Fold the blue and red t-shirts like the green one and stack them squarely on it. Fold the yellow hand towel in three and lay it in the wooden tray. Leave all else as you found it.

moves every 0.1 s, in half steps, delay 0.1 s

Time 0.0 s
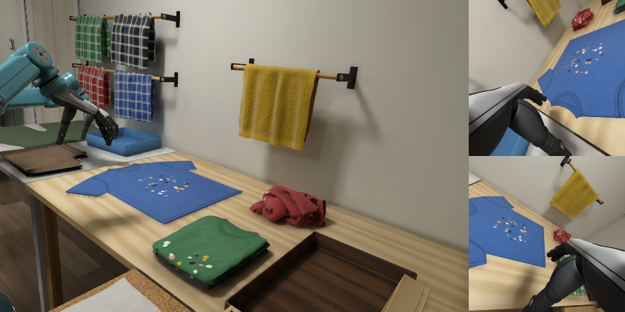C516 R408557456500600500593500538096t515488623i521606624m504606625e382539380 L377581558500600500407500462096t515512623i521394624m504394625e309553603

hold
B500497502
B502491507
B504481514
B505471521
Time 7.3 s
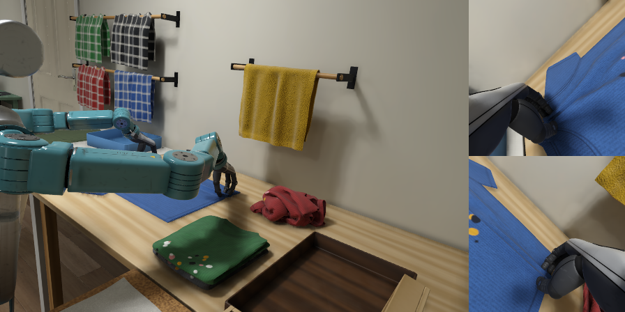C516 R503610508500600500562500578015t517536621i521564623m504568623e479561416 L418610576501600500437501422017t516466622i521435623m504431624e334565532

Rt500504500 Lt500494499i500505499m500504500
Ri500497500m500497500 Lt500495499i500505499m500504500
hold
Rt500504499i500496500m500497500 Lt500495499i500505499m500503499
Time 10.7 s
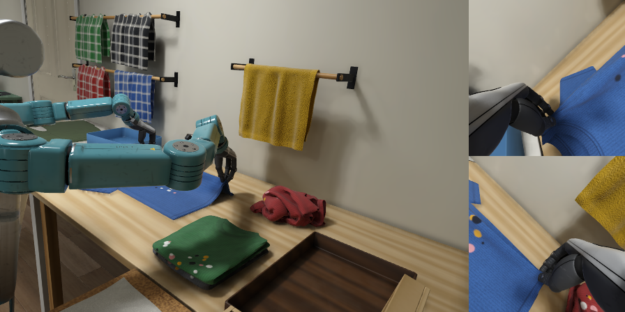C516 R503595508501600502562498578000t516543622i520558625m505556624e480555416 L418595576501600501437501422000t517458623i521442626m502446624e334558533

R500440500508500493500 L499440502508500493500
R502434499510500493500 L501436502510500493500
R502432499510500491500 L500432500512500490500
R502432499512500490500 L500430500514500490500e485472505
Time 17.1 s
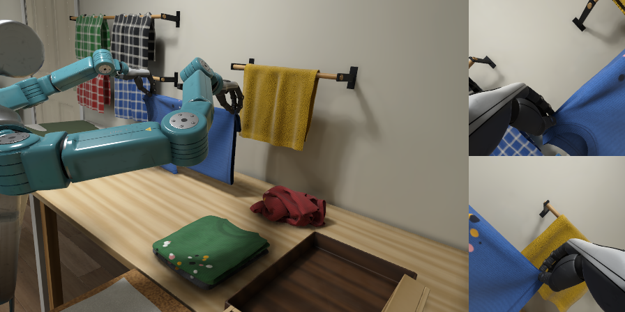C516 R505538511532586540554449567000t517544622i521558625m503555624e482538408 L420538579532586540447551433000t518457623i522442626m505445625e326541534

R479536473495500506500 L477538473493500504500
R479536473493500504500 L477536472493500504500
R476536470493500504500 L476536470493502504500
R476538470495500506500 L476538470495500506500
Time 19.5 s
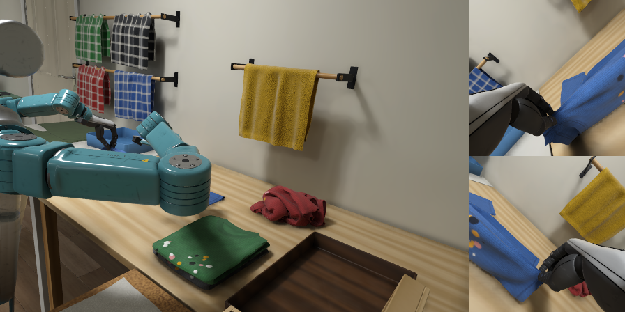C516 R476587475512598515562481576000t517544623i521558626m504552623e486552382 L391587543512598515439519424000t518457623i522443626m505446625e300558534

R483534478493500504500 L481532479494500506500i497528486e489502497
R483532478494500506500 L481530479494500506500m500512493
R483530480494500506500 L483530480493500504500
R483528480493500504500 L485530479493500504500
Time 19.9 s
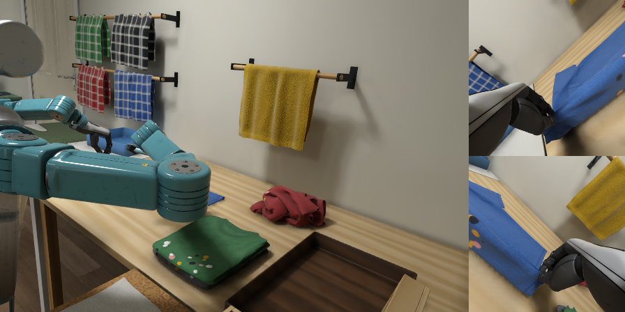C516 R472594470508599511562487577000t517544623i521558626m504552623e486554380 L387594538508599511438513423000t518457623i522443626m505446625e297559533

R486526481493500504500 L486528481493500504500
R486526481495500504500 L484524482495500506500
R487526483495500504500 L487524483495500506500
R487524483495500504500 L487524483495500504500
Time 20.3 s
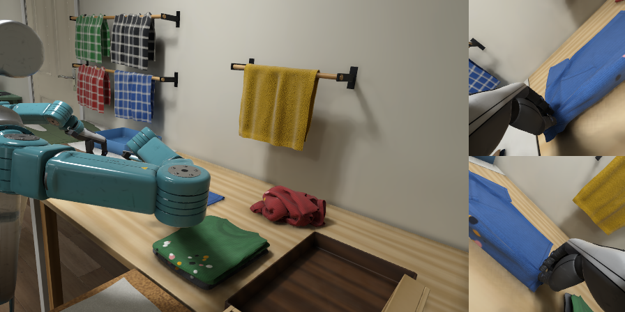C516 R469600466505600507562492578000t517544623i521558626m504552623e486556378 L384600534505600506438508422000t518457623i522443626m506446625e295561532

R488522483495500506500 L487522485495500504500
R487520483495500506500 L487520485495500504500
R487520485495500504500 L489522485495500504500
R490520486495500504500 L490520486495500504500
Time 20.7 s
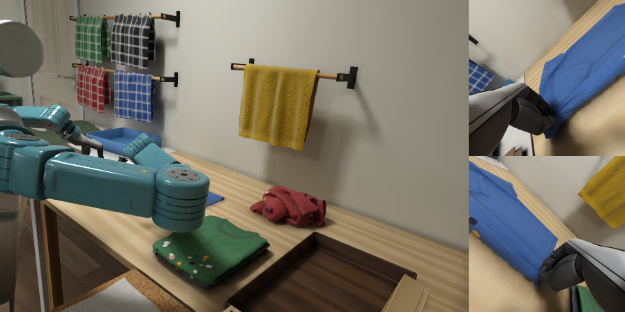C516 R466604462502600503563496578000t517544623i521558626m504552623e485557377 L381604530502600503437503422000t518457623i522443626m506446625e294563532

R490520486 L490518486497500503500
R490518488497500503500 L490516486497500503500
R494510494 L491512492
hold
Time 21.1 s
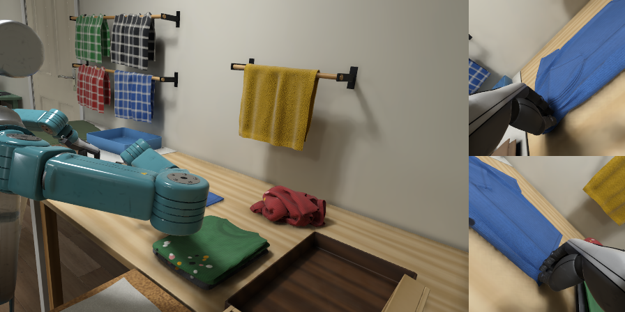C516 R464608459500600501563500578000t517544623i521558626m504552623e485559376 L379608527500600500437500422000t518457623i522443626m506446625e293564531

L500500500
hold
hold
R499500496498500501500t503532482 L498500499498500501500t503467481m499512494
R496500495497500503500t502522489i498480492m500495498 L496500495497500503500t501476488i498521491m499508496
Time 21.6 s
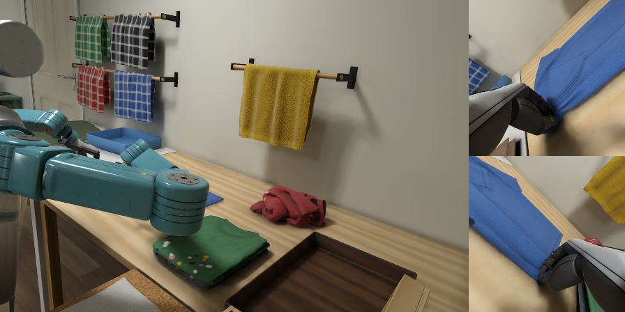C516 R464608459500600500563500578000t517544623i521558626m504552623e485559376 L378608527500600500437500422000t518457623i522443626m506446625e293565531

R496500495495500504500t499503498i499494497m500504500 L496500495497500503500t499496498i499506497m499499499
R496500495t498493502i500499500m500506502 L496500495497500503500t498505501i500500499m500497500
R496500495497500503500t498485502i503505500m500512502 L494500495497500503500t498513501i501494499m500491500
R496500495497500503500t498489502i502502500m500507502 L496500495497500503500t498509502i500497500m500496501
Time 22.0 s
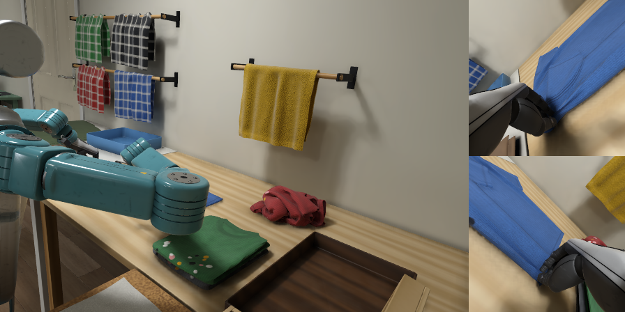C516 R463608458498600498563503578002t516540623i520558625m504556624e485559376 L377608526498600497437497422002t516460624i521443625m504443625e293564531

R497498497t499488501i501508500m500510501 L497498497t499510501i500493500m500493501
R497498497498500501500t500498500i500502500m500501500 L497498497497500503500t500503500i500497500m500498500
R497498497t500495500i499506500m500505500 Lt500506500i500493500m500493500
R498498499499500502500t500499500i499501500m500501500 L499500498t500500499i500499501m500499500
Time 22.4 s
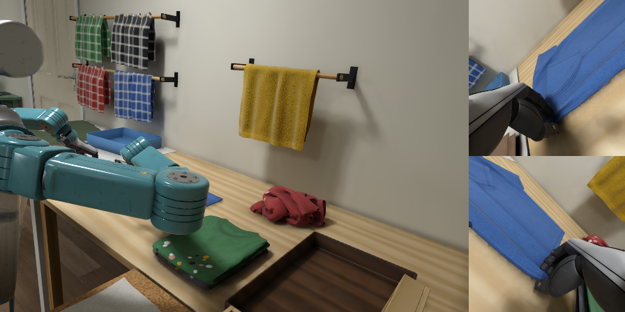C516 R462608457497600496563505578020t515529625i522564626m504565625e485558376 L377608525496600495438494422018t515470625i521437625m504437625e293564531

Rt500495500i500505500m500505500 L499498498t500505500i500495500m500495500
R500498500498500501500t500499500i500502500m500501500 L499498498498500501500t500502500i500499500m500498500
R499496498t500496500i500505500m500504500 L500496500t500505500i500495500m500495500
R500494500t500499500i500501500m500501500 L500494500t500502500i500498500m500498500
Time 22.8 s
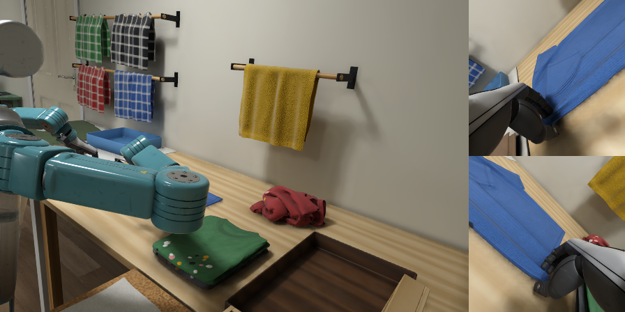C516 R462607457496600495563507578027t515526625i521568626m504568625e485558376 L376608525496600494438493422026t515474624i521433625m504432625e293564531

R500490500t500496500i500504500m500504500 L500488500t500504500i500496500m500496500
R500486500t501498500i500501500m500501500 L500484500t500502500i500498500m500499500
R500482500t501497500i500503500m500503500 L500482500t500503500i500497500m500498500
R500480500 L500482500e501484502
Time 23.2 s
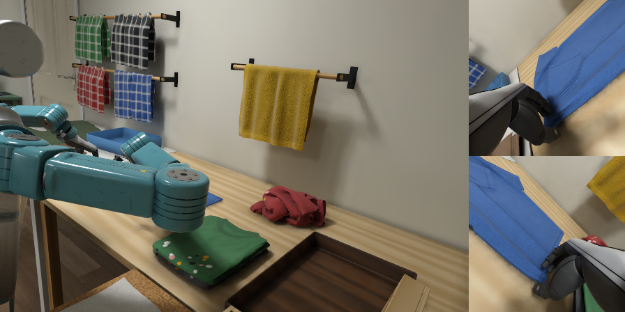C516 R462605457496600495563507578033t515523625i521571626m504571625e485557376 L376605525496600494438493422033t515477624i521429626m504429625e293563532

R502478501 L502478501i500499500
R506474505t500499500 L507474504502500499500
R510470512502500499500 L515470508
R513464517503500497500 L520464511503500497500
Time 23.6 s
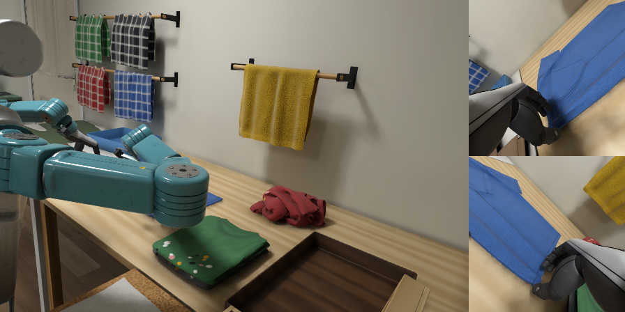C516 R462600457496600495563507578036t515522625i521573626m504573625e485555376 L378600525496600495437494422035t515479624i521428626m504428625e294560532

R517460520505500496500e501480510 L527458513505500496500
R518454526505500496500 L532454515505500496500
R521450529505500496500 L534452517505500496500
R521452527505500496500 L535452519505500494500
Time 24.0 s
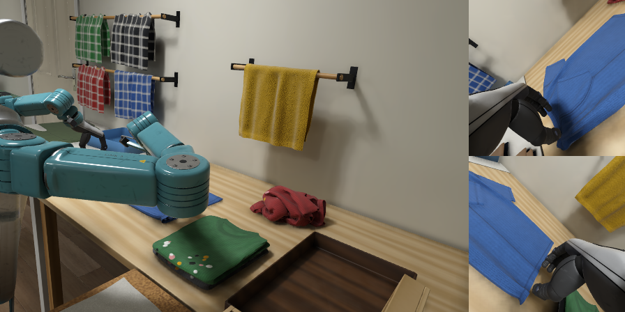C516 R466591462498600498563503578036t515521625i521573626m504573625e486552379 L384591529498600498437497422036t515479624i521428626m504428625e300557534

R513470517503500497500 L522470512
R506488506 L507490504
hold
hold
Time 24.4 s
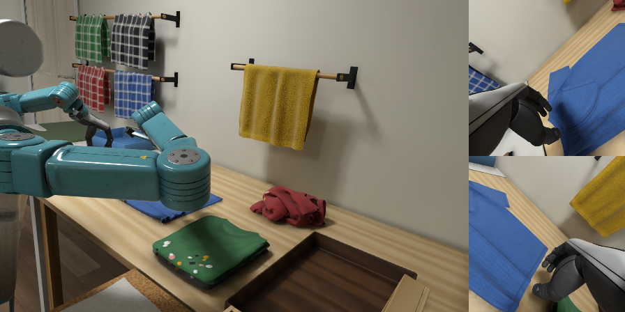C516 R469585465500600500563500578036t515521625i521573626m504573625e486550381 L387586531500600500437500422036t515479624i521428626m504428625e304555535

R517504522t500501500i500499500m500499500 L539502524t501499500i500501500
R535506546 L577504547
R542508556t500505499i500497499m500498499 L593508557t501495499i500503499m500502499e576498504
R541508552t500502500i500498500m500498500 L588508557t500499500i500501500m500501500e573496501
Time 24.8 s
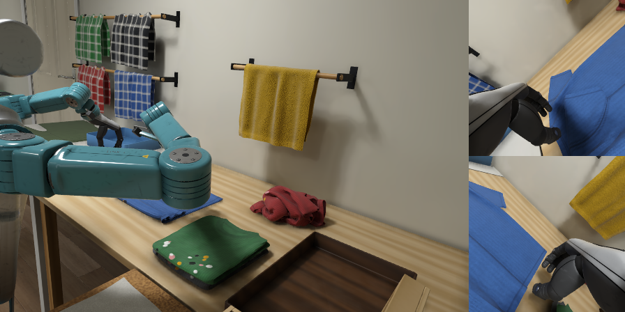C516 R474586472500600500563500578035t515522625i521572626m504572625e486550384 L398586537500600499437499422034t515478624i521429625m504428625e311556535

R537508547t500504500i500497500m500499500 L583508554t500496500i500503500m500501500e570498497
R537512545t499500500i500499500m500499500 L580512551t500500501i500501500m500501500
R534512544t500503500i500498500m500499500 L575512548t500496500i500502500
R531512541t500499500i500499500m500498500 L570512544t500501500i500501500m500502500
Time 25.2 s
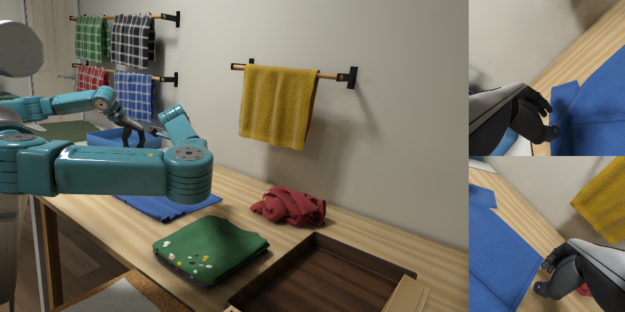C516 R482588482500600500563501578030t515525624i521569625m504570625e486551392 L415588548500600499437499422030t515475625i521431625m504430625e326555535

R528514537 L565514541i500500501
R526516536t500499500 L560516538t500501500i500500501
R524516532m500499500 L555518536i500500499
R524516530 L549518531502500499500i500500499
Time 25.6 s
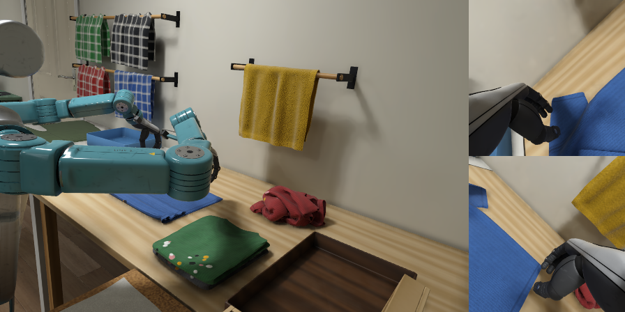C516 R487591490500600500563500578029t515525624i521568625m504569625e485553398 L429591556500600499437499422029t515475624i521431626m504431625e340556532

R521516527 L544518526
R518516524t500501500 L537518524t500499500
R514518519 L531518520
R513520517 L526518517
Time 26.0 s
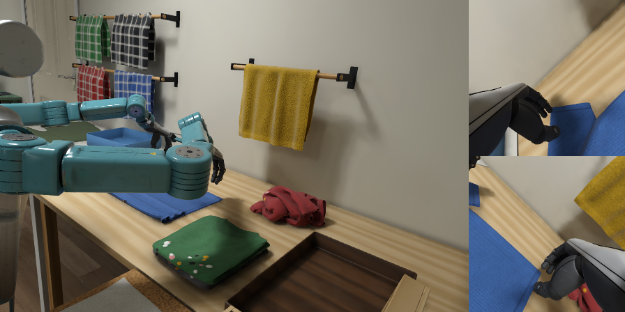C516 R492595495500600500563500578028t515525624i521568625m504568625e484554403 L437595562500600500437499422028t515475624i521431625m504431625e350556527

R513522515 L521520514
R510524514 L516524512
R507526510e498504507 L513528509
R507528508 L513530509
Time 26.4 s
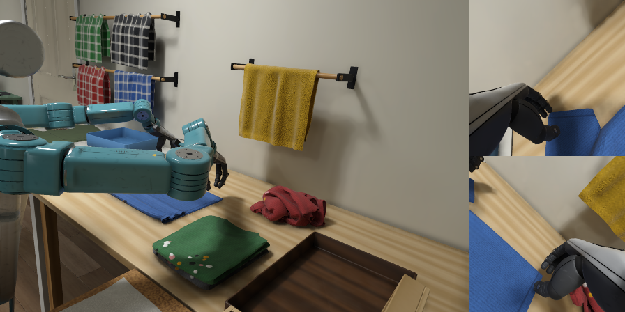C516 R494600498500600500563500578028t515526624i521568625m504568625e484556406 L442600565500600500437500422028t515474624i521431625m504431625e356557523

R506528506 L510530505t500501500
R504528505 L506526505
R501522502 L502522501
R500518500 L500520500
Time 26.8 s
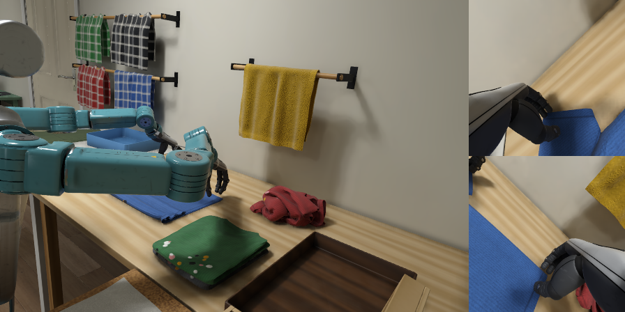C516 R495605500500600500563500578028t515526624i521568625m504568625e483558407 L443605566500600500437500422028t515475624i521431625m504431625e360559521

R500518500 L500518500
R500516500 L501514502
R500514500 L500512500
R500510500 L500510500
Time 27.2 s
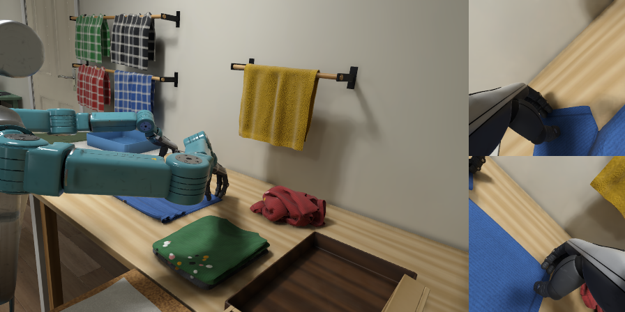C516 R495609500500600500563500578028t515526624i521568625m504568625e483560407 L443609566500600500437500422029t515475624i521431625m504431625e360561520

R500506500 L500508500
hold
Lt500499500i500500501
hold
Rt500502500i500498500m500498500 Lt500498500i500501500m500502500
Rt500506498i500496499 Lt500495499i500503499
R499502498t501514497i500491498m500495499 Lt501486497i500508498m500504499
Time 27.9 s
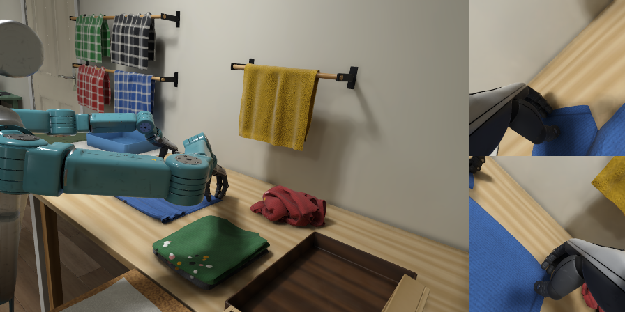C516 R495610500500600500563500578027t515526624i521568625m504568625e483560407 L443610566500600500437500422027t515474624i521432626m504432625e360562520

R497502497t502524492i499485495m500493497 Lt502477493i499515496m500507498
R497502497t503528488i499482493m500490496 Lt503469487i499520493m500510496
R497502497t503524489i499484494m500490497 Lt503474487i499518493m500510496
R499500496t503521490i500486494m500493498 Lt503480490m500508497
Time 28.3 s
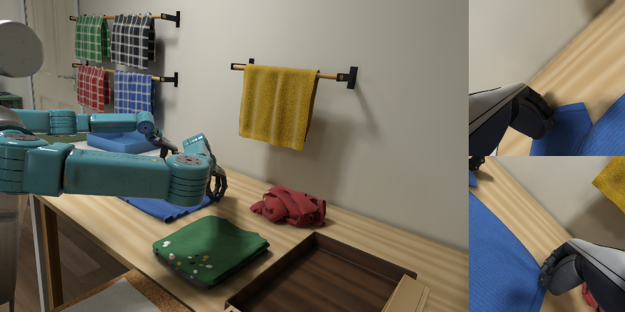C516 R495610499500600500563500578001t516543620i520557622m504560623e483560407 L443610566500600500437500422001t516457620i520443623m504439623e360562520

R499500496t503522489i500484494m500493498 Lt503481491m500505499
R497500497t503523488i500482493m501493498 Lt503479490i500517493m500504500
R497500497t503522489 Lt503478489i500519492m501505499
R497500497t502524488i497481492m501492497 Lt503478488i499520492
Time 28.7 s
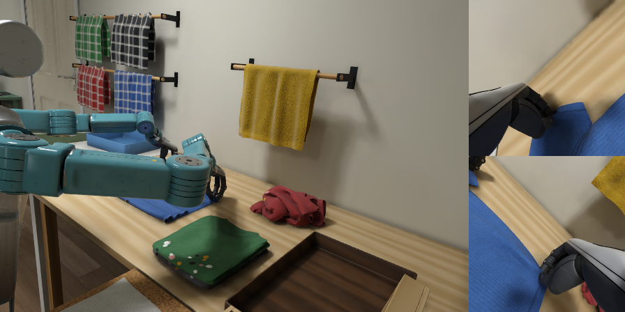C516 R494610498500600500563500578000t517544620i522557623m504557623e483560406 L443610566500600500437500422000t516455620i521442623m504446621e360562520

Rm500491497 Lt504482490m500505499
R497500497t503522489i497483493m500492497 Lt502491496i495505498m500505499
Rt506525487i503480491m500492496 Lt501498500i496501501m500503500
Rt506528485i503478490m500491496 Lt499517510i498492506m500497504
